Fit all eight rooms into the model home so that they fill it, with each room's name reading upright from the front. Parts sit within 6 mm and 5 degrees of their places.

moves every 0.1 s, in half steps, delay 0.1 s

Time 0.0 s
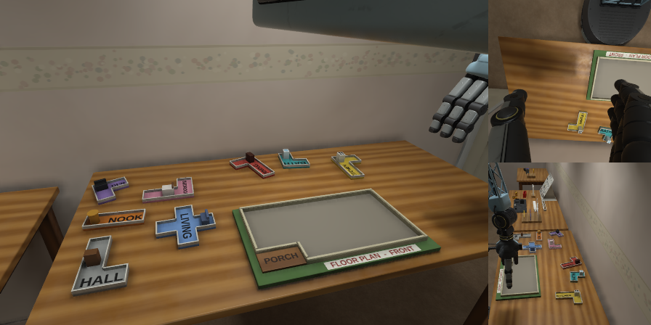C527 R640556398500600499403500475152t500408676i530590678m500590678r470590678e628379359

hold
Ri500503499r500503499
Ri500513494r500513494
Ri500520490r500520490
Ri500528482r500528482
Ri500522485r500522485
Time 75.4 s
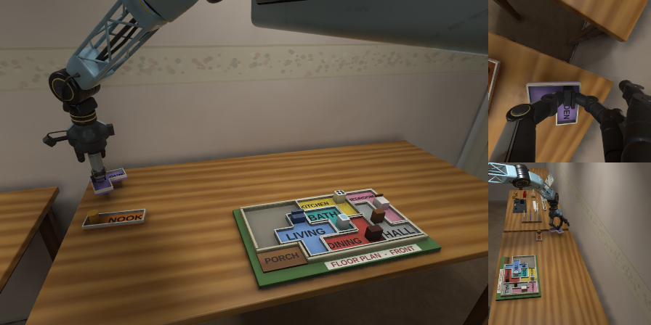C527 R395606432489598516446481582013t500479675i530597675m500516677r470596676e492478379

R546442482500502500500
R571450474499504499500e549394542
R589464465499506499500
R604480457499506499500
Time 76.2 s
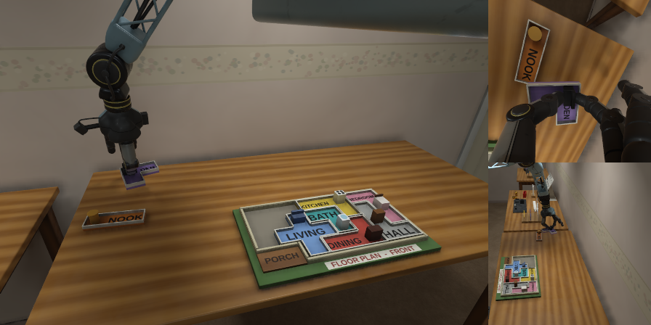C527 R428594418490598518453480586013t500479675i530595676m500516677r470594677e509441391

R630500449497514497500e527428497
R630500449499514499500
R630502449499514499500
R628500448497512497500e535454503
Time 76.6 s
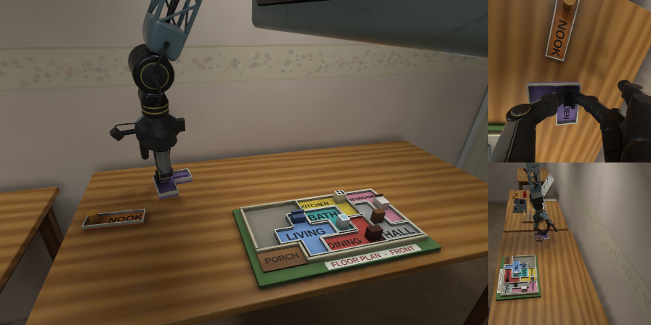C527 R454594408492598517461481590013t500479675i530595676m500516677r470594677e514426391

R628500448497512497500e559472517
R631502448497512497500e579486528
R633502450499512499500e595498533
R631500448499512499500e606504533
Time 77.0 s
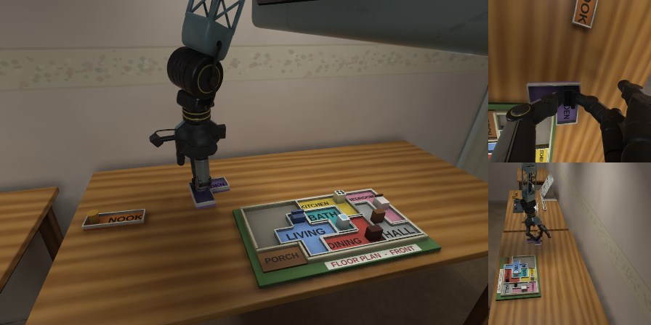C527 R480594398494598517469482593013t500479675i530595676m500516677r470594677e525419393

R628504448499512499500e610512532
R627510449499510499500e613522529
R608522456499506499500e599536526
R585536466499504499500e580548522
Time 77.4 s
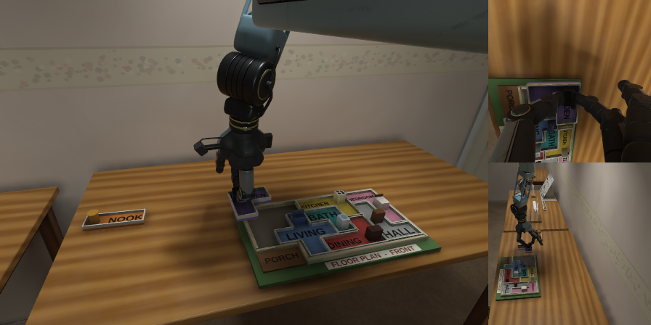C527 R505595388496598517476482595013t500479675i530595676m500516677r470594677e548422400

R553542478
R526540490499502499500
R506530497
R500520500
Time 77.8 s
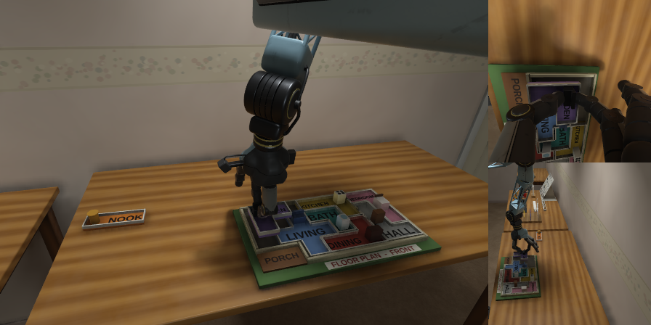C527 R515603384496599517477483596013t500479675i530595676m500516677r470594677e560431404

R500510500
hold
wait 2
R500500500
hold
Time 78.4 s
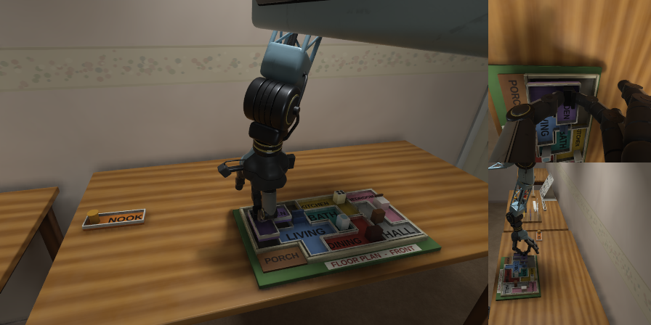C527 R515605384496599517477483596013t500479675i530595676m500516677r470594677e559434404

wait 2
R501504499
R501508499
R501510499
R500512500
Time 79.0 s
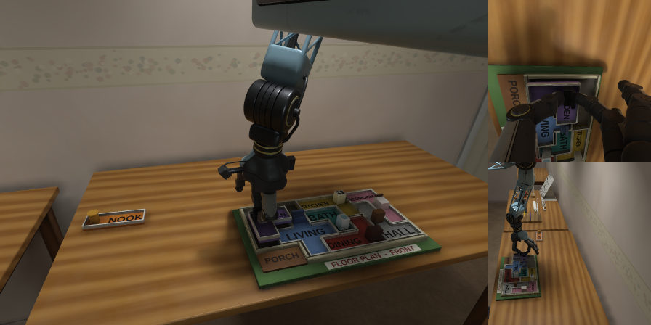C527 R515606384496599517477483596013t500479675i530595676m500516677r470594677e559435405

R500514500
R500516500
R500516500
R501516499
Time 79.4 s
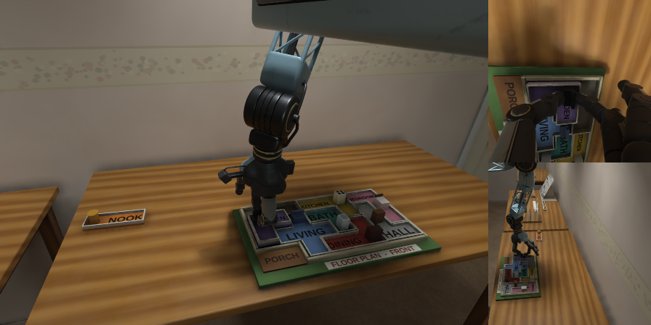C527 R515609384496599517477483596013t500479675i530595676m500516677r470594677e559437405

R501512499
R501508499
R500504497
R500502494e507506502
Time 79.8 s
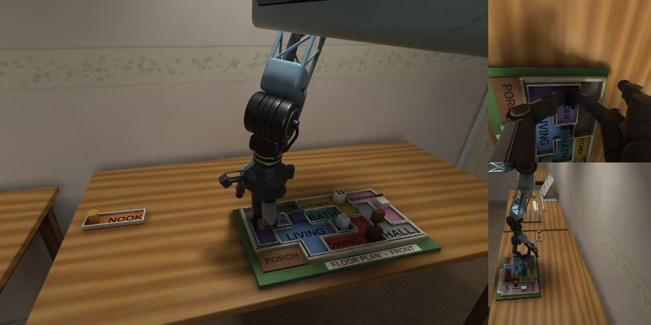C527 R515611384496599517477483596013t500479675i530595676m500516677r470594677e559440405

Re510504502
R502500496
hold
R501500499499500501500
